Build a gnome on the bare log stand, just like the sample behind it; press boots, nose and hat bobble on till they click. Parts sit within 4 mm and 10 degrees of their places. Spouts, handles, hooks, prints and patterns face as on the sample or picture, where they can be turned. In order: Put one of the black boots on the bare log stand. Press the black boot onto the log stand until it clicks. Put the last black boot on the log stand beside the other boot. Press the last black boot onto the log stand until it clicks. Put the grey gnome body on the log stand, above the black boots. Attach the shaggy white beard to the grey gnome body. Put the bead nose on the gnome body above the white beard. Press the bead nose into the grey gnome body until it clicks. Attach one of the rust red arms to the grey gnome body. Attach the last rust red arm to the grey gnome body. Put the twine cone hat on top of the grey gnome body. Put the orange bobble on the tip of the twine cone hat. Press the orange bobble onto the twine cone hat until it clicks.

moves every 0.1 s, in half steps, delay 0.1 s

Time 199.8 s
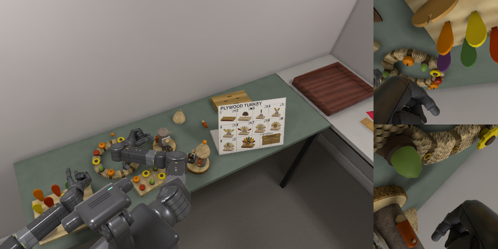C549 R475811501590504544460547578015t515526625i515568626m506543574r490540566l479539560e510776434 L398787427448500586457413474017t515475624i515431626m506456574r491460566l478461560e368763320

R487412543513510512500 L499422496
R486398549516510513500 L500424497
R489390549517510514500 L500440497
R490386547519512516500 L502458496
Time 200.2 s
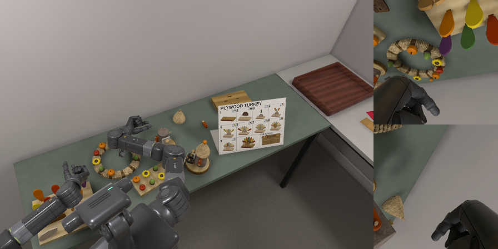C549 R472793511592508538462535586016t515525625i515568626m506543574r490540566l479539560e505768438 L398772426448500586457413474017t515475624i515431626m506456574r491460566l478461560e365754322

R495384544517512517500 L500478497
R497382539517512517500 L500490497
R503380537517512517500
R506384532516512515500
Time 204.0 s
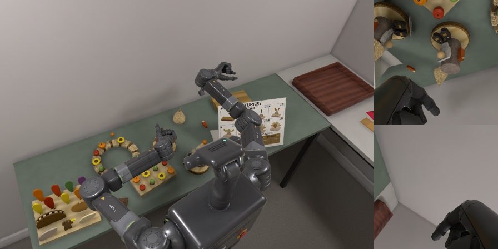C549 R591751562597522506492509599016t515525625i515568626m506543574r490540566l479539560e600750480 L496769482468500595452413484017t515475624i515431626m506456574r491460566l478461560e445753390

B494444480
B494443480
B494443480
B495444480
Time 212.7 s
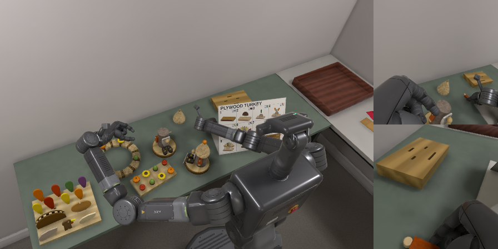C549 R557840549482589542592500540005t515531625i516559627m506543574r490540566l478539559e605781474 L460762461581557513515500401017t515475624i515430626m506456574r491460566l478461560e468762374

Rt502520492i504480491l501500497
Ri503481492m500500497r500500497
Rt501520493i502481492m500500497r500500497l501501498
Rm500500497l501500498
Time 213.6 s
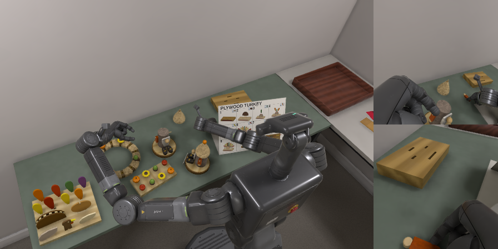C549 R557840549482589542592500540004t516532624i516558625m506544566r490540559l479540553e605781474 L460762461581557513515500401017t515475624i515430626m506456574r491460566l478461560e468762374

R506450513t502511497i502490497
R506434526506504500500t501509498i501491498m500501498r500501498
R508422538508506501500i501491497l500501499
R513414549510508499500m500501499r499501499e493456529
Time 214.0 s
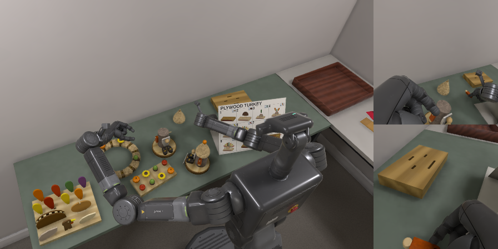C549 R557831552483588544592499538005t515532624i516559626m506544563r490541556l478541551e606778477 L460762461581557513515500401017t515475624i515430626m506456574r491460566l478461560e468762374

R515410558512510498500r499502499
R518410561513510500500
R518410558513510500500
R521408556514510501500
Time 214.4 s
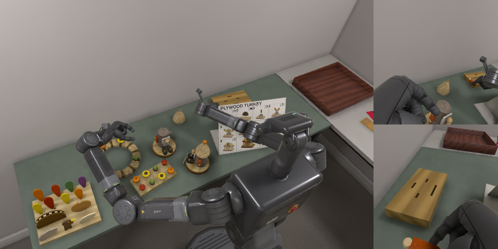C549 R560814563486585552594495532005t515531624i516559626m507545563r490543555l478542551e604768482 L460762461581557513515500401017t515475624i515430626m506456574r491460566l478461560e468762374

R521406553514510501500
R522412547511510501500
R520424538508510501500
R516442528508508501500
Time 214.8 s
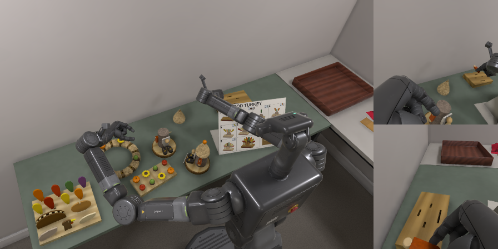C549 R564797574490580559596493525005t515531624i516559626m507545563r490543555l478542551e602758486 L460762461581557513515500401017t515475624i515430626m506456574r491460566l478461560e468762374

R513458518
R508476509504502502500
R505486503
hold
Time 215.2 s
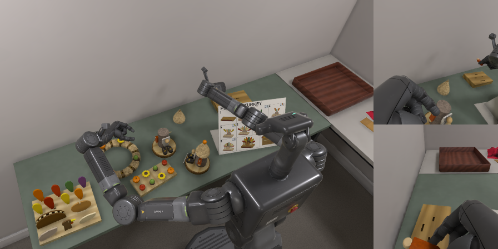C549 R565790577491578562597493522005t515531624i516559626m507545563r490543555l478542551e601755486 L460762461581557513515500401017t515475624i515430626m506456574r491460566l478461560e468762374

hold
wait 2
Rt502510497
R506500498
hold
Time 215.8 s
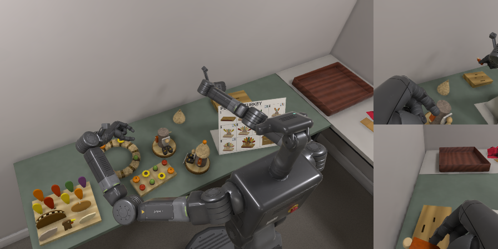C549 R565790578491578562597493522005t516532624i516559626m507545563r490543555l478542551e601755486 L460762461581557513515500401017t515475624i515430626m506456574r491460566l478461560e468762374

hold
hold
R503498497
B501506505
B502516515
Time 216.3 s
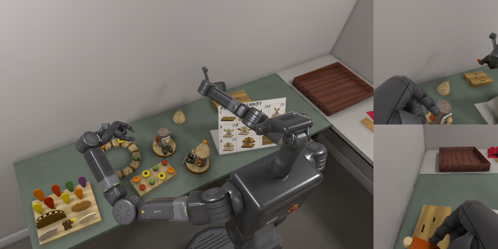C549 R566790577491578562597493522005t516532624i516559626m507545563r490543555l478542551e600755486 L460762461581557513515500401017t515475624i515430626m506456574r491460566l478461560e468762373

L499498496 B504528526
B505538535
B506546542
B507552547
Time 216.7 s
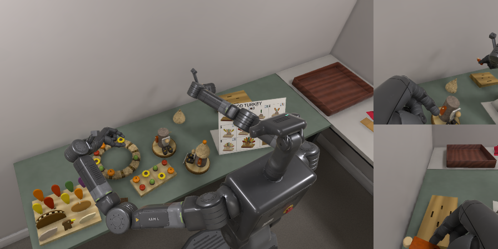C549 R545790572487578561596494529005t516532624i516559626m507545563r490543555l478542551e585755483 L447761449580557518522500402017t515475624i515430626m506456574r491460566l478461560e460762362

B507556551
B507556552
B506553549
R510496499500500500500 B506549545
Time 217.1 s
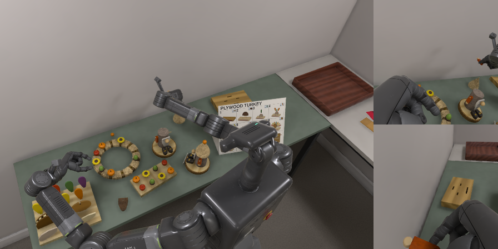C549 R491790550478578559590493544005t516532624i516559626m507545563r490543555l478542551e543755468 L414762413576557531537500407017t515475624i515430626m506456574r491460566l478461560e441762326

B505542539
B505534532
B503523521
B502511510
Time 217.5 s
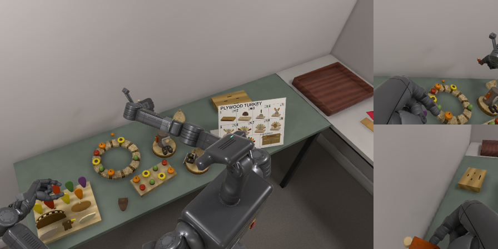C549 R461790533472578556585492552005t516532624i516559626m507545562r490543555l478542551e525755459 L398762389573557538547500411017t515475624i515430626m506456574r491460566l478461560e435763309

hold
hold
hold
hold
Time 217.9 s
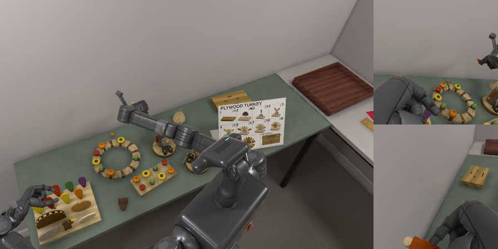C549 R457790531471578555584493554005t516532624i516559626m507545562r490543555l478542551e521755457 L397761386572557539548500412017t515475624i515430626m506456574r491460566l478461560e434763306

hold
hold
hold
hold
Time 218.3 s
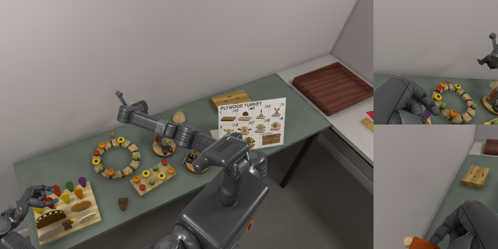C549 R456790530471578556584493554005t516532624i516559626m507545562r490543555l478542551e521755457 L396762385572557540548500412017t515475624i515430626m506456574r491460566l478461560e434762306

hold
hold
R504496499502496499500
R502494499503490495500
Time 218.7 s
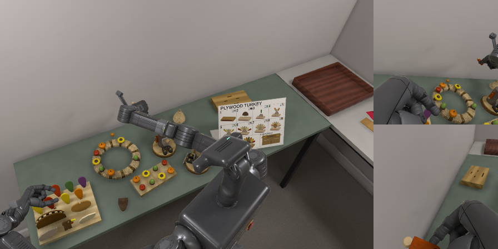C549 R456790530471578555584493554005t516532624i516559626m507545562r490543555l478542551e521755457 L396762385572557539548500412017t515475624i515430626m506456574r491460566l478461560e434762306

R504492502506482492500
R504490505508474488500
R508490506511464482500
R510486505516456479500
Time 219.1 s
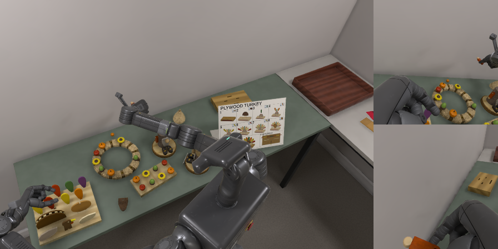C549 R456789531469578555575485564005t516532624i516559626m507545562r490543555l478542551e528761462 L396762385572557539548500412017t515475624i515430626m506456574r491460566l478461560e434762306

R513486502519450473500
R515484503521448472500
R515486503522450471500
R518486503524450469500e574506544
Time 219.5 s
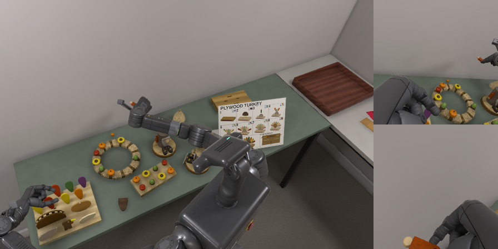C549 R458787531466577553551468580005t516532624i516559626m507545562r490543555l478542551e539766468 L396762385572557539548500412017t515475624i515430626m506456574r491460566l478461560e434762306

R520488502524452469500e573496543
R521488500525452468500t500510497i501490496
R521490497525454468500t500509498i501491497
R523490499527454467500
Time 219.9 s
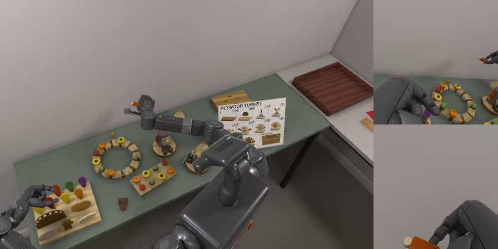C549 R461784532465576554515447584005t516532624i516559625m507545562r490543555l478542551e553766476 L396762385572557539548500412017t515475624i515430626m506456574r491460566l478461560e434762306

R523490499527456467500t501511497i502489497
R523490499528456465500t501509497i502491497
R524490498528458465500
R524492498530458464500e559466523
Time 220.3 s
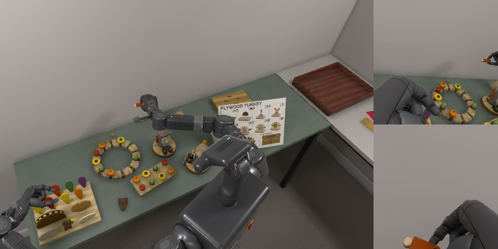C549 R464783531466575557477434572005t515532624i516559626m507545562r490543555l478542551e566764481 L396762385572557539548500412017t515475624i515430626m506456574r491460566l478461560e434762306

R526492496531458466500i501491497e557464520
R526492496531458466500e555460519
R526494496531460466500
R526496496533460464500
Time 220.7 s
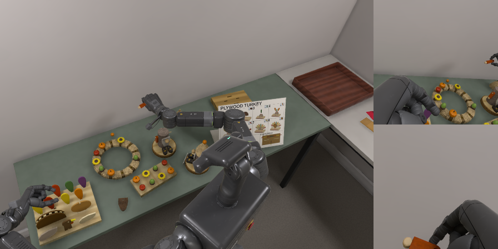C549 R469782531467570563440433543005t515532624i516559625m507545562r490543555l478542551e580755486 L396762385572557539548500412017t515475624i515430626m506456574r491460566l478461560e434762306

R526496494534460466500
R527496495534460466500
R528498492534460466500
R529498494535462467500t501510497i501490497
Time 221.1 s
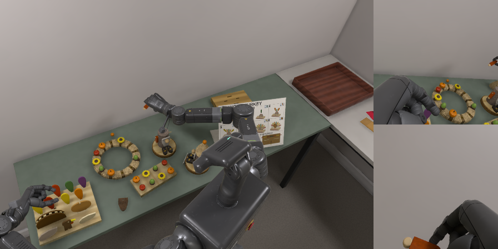C549 R474781530466563570418444510005t515532624i516559625m507545562r490543555l478542551e589749487 L396762385572557539548500412017t515475624i515430626m506456574r491460566l478461560e434762306

R529498494535462467500t502509498i501491498
R530500495537460469500i501491497
R530500495537460469500t501509498
R532502494537460469500t501511497i502488496
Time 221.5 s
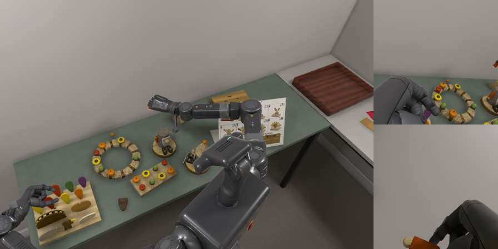C549 R478781529461555574409462480005t516532624i516559626m507545562r490543555l478542551e594744487 L396762385572557539548500412017t515475624i515430626m506456574r491460566l478461560e434762306

R530502493535458470500t500510497i501491497
R532504494536458472500t501512497i502489497
R532504494536456472500t501513496i502487496
R533504496536456475500t501511497i502488496
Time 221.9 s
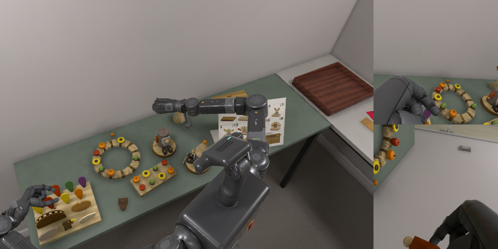C549 R483781528451546574414489450005t516532624i516559626m507545562r490543555l478542551e599735487 L396762385572557539548500412017t515475624i515430626m506456574r491460566l478461560e434762306

R534506497535456476500t501509497i502489496
R536510496535454476500t501512497i502487496
R536508496535452476500t501514496i502486495e513490497
R534510497533450477500t501512496i502488496e509500498
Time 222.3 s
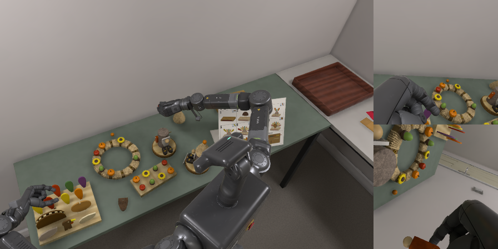C549 R489783527437539567433517428005t516532624i516559626m507545562r490543555l478542551e601728486 L396762385572557539548500412017t515475624i515430626m506456574r491460566l478461560e434762306

R534512497531450481500t501514496i503486495e503506500
R533512496528448484500t501516495i503484494e500502500
R536514496527446485500t501518494i503482493e497500500
R536516496525446486500t502520493i503480492
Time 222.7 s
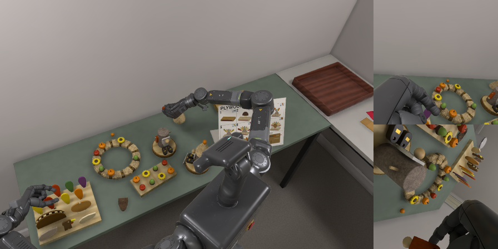C549 R496785525420535549468544416004t516532624i517559626m507545562r490543555l478542551e603729486 L396762385572557539548500412017t515475624i515430626m506456574r491460566l478461560e434762306

R536522496524444488500
R534524497519442489500t502519493
R536528499513440491500t503519493
R536536499509438492500t504517494i499481492
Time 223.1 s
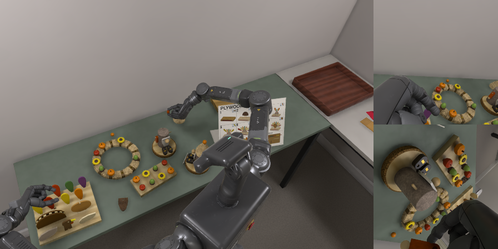C549 R501789524411537526499556417004t515533624i520559626m507545562r490543555l478542551e600730487 L396762385572557539548500412017t515475624i515430626m506456574r491460566l478461560e434762306

R536546499503438495500t505518494i499479491
R534556497499442496500
R529572491493460498500i503480492
R524586485487480498500
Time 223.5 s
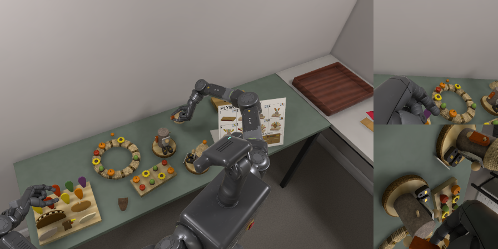C549 R509800522409540486537558427004t517533624i516559626m507545562r490543555l478542551e584738489 L396762385572557539548500412017t515475624i515430626m506456574r491460566l478461560e434762306

R516588481485496497500t501516495i503483494
R507576484486504499500t501510497i502489496
R500556487490506498500t500508498i501491497
R498536491493504498500
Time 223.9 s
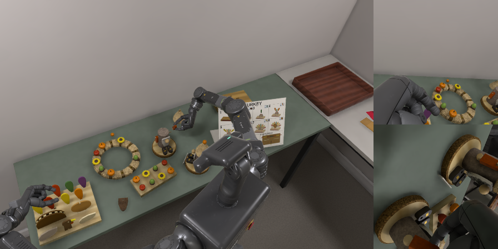C549 R511814519411539479540551424005t517532624i516559626m507545562r490543555l478542551e579747487 L396762385572557539548500412017t515475624i515430626m506456574r491460566l478461560e434762306

R498516494
hold
hold
hold
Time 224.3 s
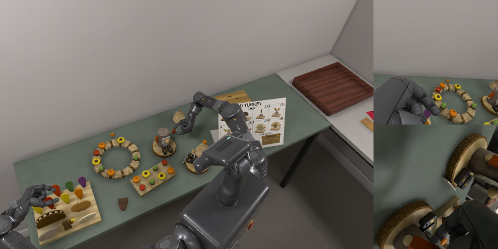C549 R510819518411539479540548422005t517532624i516559626m507545562r490543555l478542551e575752486 L396762385572557539548500412017t515475624i515430626m506456574r491460566l478461560e434762306

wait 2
R500496497
R499496498
Rt499509497
hold
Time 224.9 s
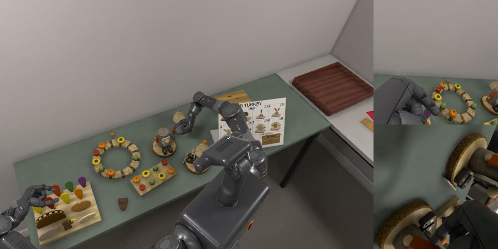C549 R510819518411539479540548422005t517532624i516559626m507545562r490543555l478542551e576751486 L396762385572557539548500412017t515475624i515430626m506456574r491460566l478461560e434762306

hold
R499498496503500500500
R496498495506500500500
R494496492507498502500
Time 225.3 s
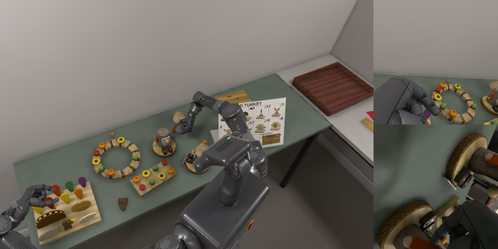C549 R510819518411540479540549422005t516532624i516559626m507545562r490543555l478542551e576751486 L396762385572557539548500412017t515475624i515430626m506456574r491460566l478461560e434762306

R489498491507498502500
R488498489507498502500
R487498490506498500500
R491496492
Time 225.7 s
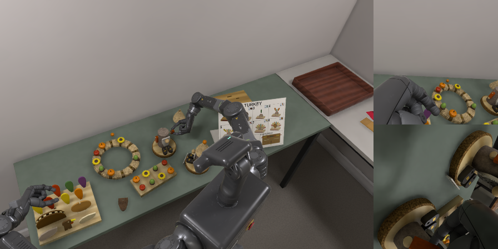C549 R508819517410540480540553425005t516532624i516559626m507545562r490543555l478542551e578749487 L396762385572557539548500412017t515475624i515430626m506456574r491460566l478461560e434762306

R491498492
R495498494
R496498495e496492498
hold
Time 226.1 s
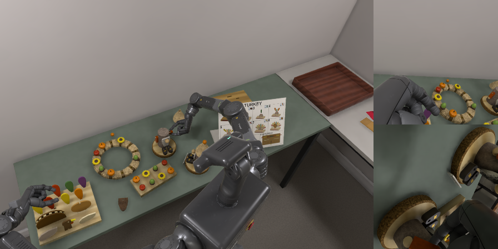C549 R506819516411540480540554426005t516532624i516559626m507545562r490543555l478542551e577749487 L396762385572557539548500412017t515475624i515430626m506456574r491460566l478461560e434762306

hold
hold
R500498497
R496498495500502500500
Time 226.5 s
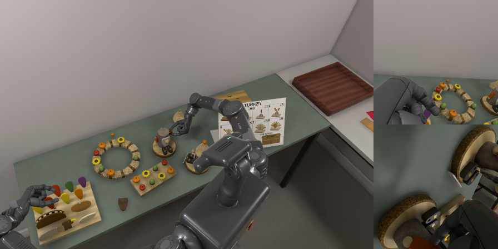C549 R505819516411540480540554426005t516532624i516559626m507545562r490543555l478542551e577748487 L396762385572557539548500412017t515475624i515430626m506456574r491460566l478461560e434762306

R494498492497504500500
R491496492496504498500
R494498492496504498500
R494498492t500507498i501493498
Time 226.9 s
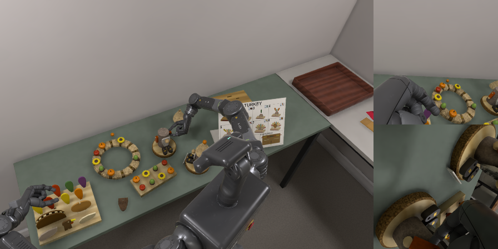C549 R504819515410540481539552424005t516532624i516559626m507545562r490543555l478542551e577748487 L396762385572557539548500412017t515475624i515430626m506456574r491460566l478461560e434762306

Rt500502499i500498499
Rt500499500i500501500
Rt500499500i500501500
Rt500498500i500502500
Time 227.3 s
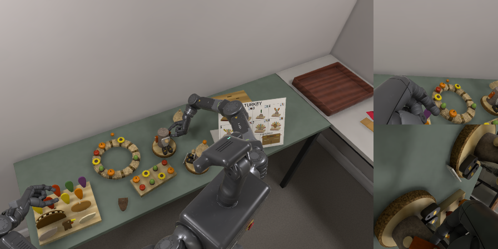C549 R503819514410540482539551423008t516530624i516561626m507545562r490543555l478542551e577748487 L396762385572557539548500412017t515475624i515430626m506456574r491460566l478461560e434762306

Rt500498500i500502500
Rt500496500i499506500m500500502r500499501l500499501
Rt500497500r500499502
Rt500499500m500499507r500499505l501498505
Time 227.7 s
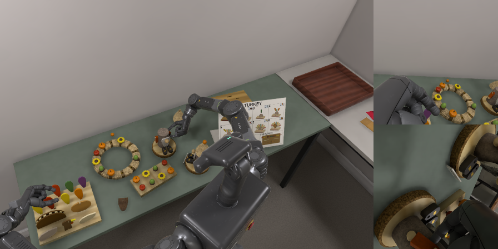C549 R503819514410540482539551423012t515527624i515565626m507545563r490542556l478541551e577748487 L396762385572557539548500412017t515475624i515430626m506456574r491460566l478461560e434762306

Rm500499504r500499504l501499504
Rm500499507r500499506l501498504
Rm500500505r500499505l501499503
Rm500500505r500499505
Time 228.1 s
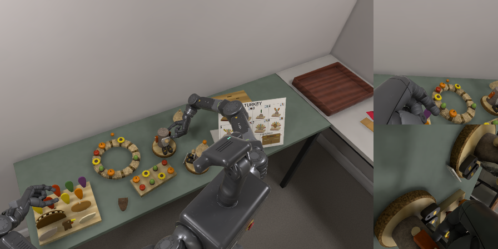C549 R503819514410540482539551423013t515527624i515567626m507543570r490541562l479539556e577748487 L396762385572557539548500412017t515475624i515430626m506456574r491460566l478461560e434762306

Rr500500502l500500502
Rr500500501
Rl500500501
R503496500i500499499
R506496500
R514492501
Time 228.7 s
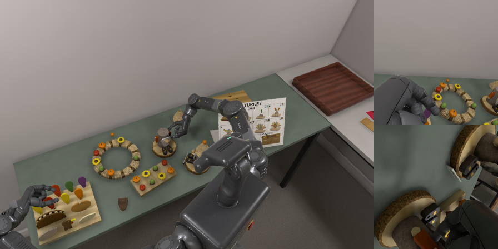C549 R503819514410540482539551423013t515527624i515567625m507543574r490540566l479539559e577748487 L396762385572557539548500412017t515475624i515430626m506456574r491460566l478461560e434762306

R524488503
R534484506
R538482507
R538482507
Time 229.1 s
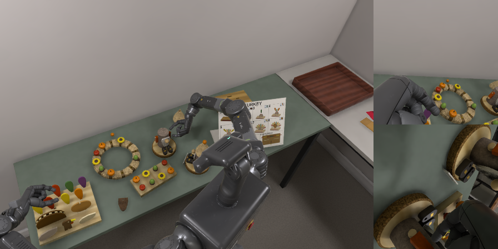C549 R507817515410540482539551423013t515527624i515566625m507543574r490540566l479539559e580746488 L396762385572557539548500412017t515475624i515430626m506456574r491460566l478461560e434762306

R529484507
R517490501
hold
hold
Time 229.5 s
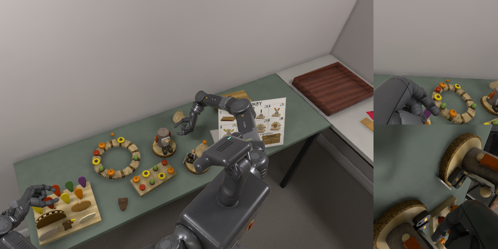C549 R513815516410540482539551423013t515527624i515566625m507543574r490540566l479539559e585744488 L396762385572557539548500412017t515475624i515430626m506456574r491460566l478461560e434762306

R502498499
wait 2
Rt499496502i500506502m499500505
Rt499484503i502519503m499501520
Rt499471501i505529501m497528544
Rt500468497i508530497m499552544
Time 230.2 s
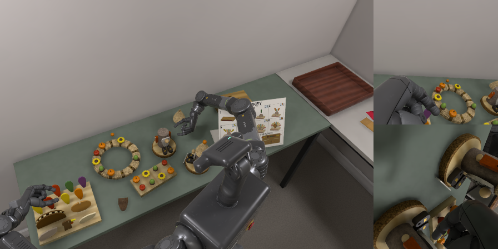C549 R513815516410540482539551423030t515517627i516580628m506543589r490540566l479539559e585744488 L396762385572557539548500412017t515475624i515430626m506456574r491460566l478461560e434762306

Rt501477496i506520496m501551527
Ri504510498m502534506
Rm502518500
hold
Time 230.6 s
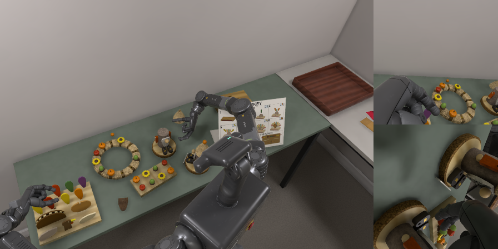C549 R513815516410540482539551423096t515489623i523605624m506597626r490540566l479539559e585744488 L396762385572557539548500412017t515475624i515430626m506456574r491460566l478461560e434762306

hold
hold
hold
R500488494500504500500t500502501i500495501m500497500
R501478489498510501500t500504501i500494501m500495500
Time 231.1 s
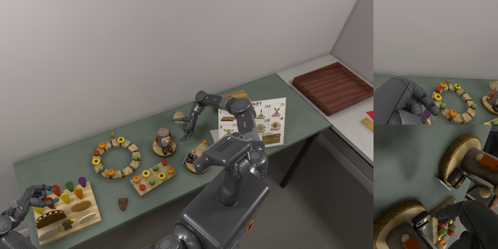C549 R513815516410540482539551423096t515488623i524605624m507606626r490540566l479539559e585744488 L396762385572557539548500412017t515475624i515430626m506456574r491460566l478461560e434762306

R499462483498518504500t500504501
R492448481495528507500t500504501i500499500m499500500
R478432487493542511500t500508502i500496501m500498500l500501500
R465422499488552513500t500501500i500499500l500501501
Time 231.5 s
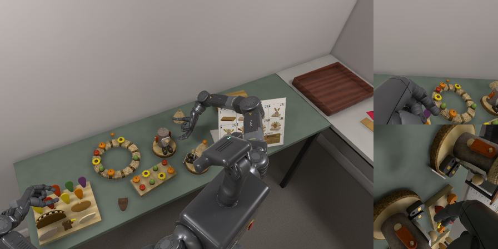C549 R510806514407537498522550416091t515494625i524599626m506602626r490540566l478539559e598738487 L396762385572557539548500412017t515475624i515430626m506456574r491460566l478461560e434762306

R456422514483560514500t500504501i500497500m500497500l501500500e548474491
R454428526479564515500t500512502i500494501m500493500r500500497l501500498
R457438539476564515500t500498499i500502500m500499500r500500501l501500500
R462444545473564518500r500500501l500500501
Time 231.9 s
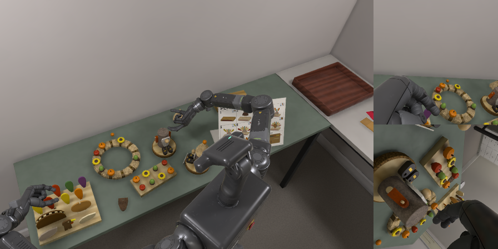C549 R503793519409530528486541410078t515502627i523594626m506597625r490540564l479539558e604735486 L396761385572557539548500412017t515475624i515430626m506456574r491460566l478461560e434762306

R470450552470564517500
R479454552466564519500
R486462554463564518500
R491470555460562518500
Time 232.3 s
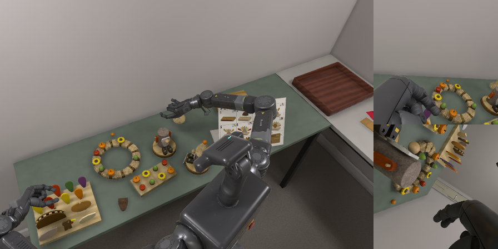C549 R498784530424529558445519418090t515494624i524599626m506599625r490540566l479539560e607735485 L396762385572557539548500412017t515475624i515430626m506456574r491460566l478461560e434762306

R499476554459562519500
R506480553459560519500
R513488549456558519500
R517494548454556520500
